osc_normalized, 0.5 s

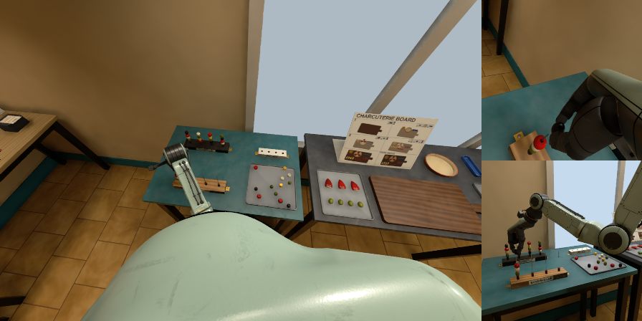R 655 138 183, -2 13 -99, 99 10 0, 4, tips 19 40 148, 21 73 150, 9 54 76, -13 51 67. Base. Camera 97 -24 927, 53 -19 -83, -34 -94 0

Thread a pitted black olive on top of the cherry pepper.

[-0.016, 0.033, -0.026, 0.006, 0.002, 0.000, 1.00, 0.000, 0.000, 0.000, 0.000, 0.000, 0.000, 0.000, 0.000, 0.000, 0.000, 0.000, 0.000, 0.000, 0.000, 0.000]
